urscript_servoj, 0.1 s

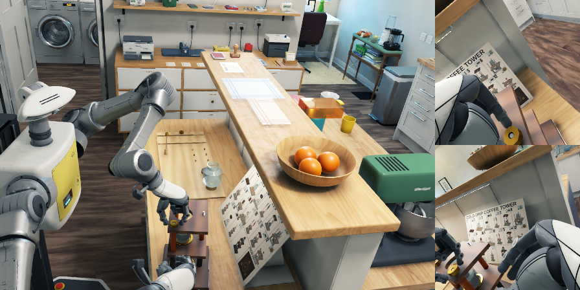R joints 20 69 3 88 -53 77 -169, 525 -360 1090, -29 82 -50, 94 33 0, 19, tips 16 33 134, 25 69 135, 6 68 135, -11 69 131. L joints 124 21 -88 110 85 -85 123, 510 -178 1074, 0 0 -100, -99 -14 0, 17, tips 15 -27 134, 16 -74 136, 7 -47 80, -11 -44 71. Torso joints 642. Base. Camera 590 -1080 1888, 3 86 -50, 100 1 8
servoj([0.3525, 1.2041, 0.0511, 1.5399, -0.9209, 1.3506, -2.9462]) # right
rq_move(208) # right
set_thumb([0.016, 0.033, 0.134]) # right
set_index([0.025, 0.069, 0.135]) # right
set_middle([0.006, 0.068, 0.135]) # right
set_ring([-0.011, 0.069, 0.131]) # right
servoj([2.1634, 0.3627, -1.5311, 1.9163, 1.4826, -1.4748, 2.1489]) # left
rq_move(213) # left
set_thumb([0.015, -0.027, 0.134]) # left
set_index([0.016, -0.074, 0.136]) # left
set_middle([0.007, -0.047, 0.080]) # left
set_ring([-0.011, -0.044, 0.071]) # left
set_torso([0.642])
set_base([0.000, 0.000, 0.0000])

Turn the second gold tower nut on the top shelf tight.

set_index([0.025, 0.068, 0.136]) # right
servoj([2.1583, 0.3704, -1.5301, 1.9242, 1.4711, -1.4634, 2.1282]) # left
rq_move(230) # left
set_thumb([0.016, -0.032, 0.134]) # left
set_index([0.016, -0.068, 0.136]) # left
set_ring([-0.011, -0.044, 0.070]) # left
